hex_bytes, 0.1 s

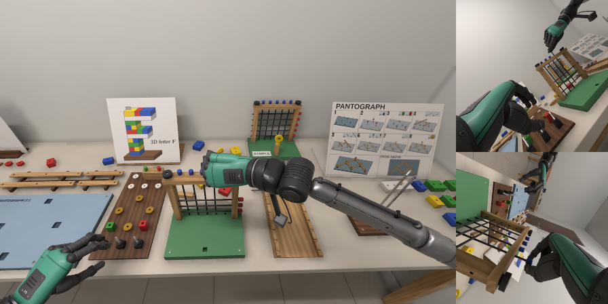R -39 338 357, -32 37 87, -94 0 -35, 1, tips 16 35 125, 16 58 126, 7 44 66, -10 42 60, -21 40 54. L -305 481 198, 34 66 67, -31 75 -58, 36, tips 19 -16 126, 21 -67 126, 4 -67 125, -9 -33 68, -20 -33 62. Base. Head 0 35. Camera 1354, 0 64 77, 100 0 0

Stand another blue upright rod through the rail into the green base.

80A80380D8028197FAFFF800800800800800800800800800800800800800800800800800800800800800A07800800800800800800800800800800800800800800800800800800800800
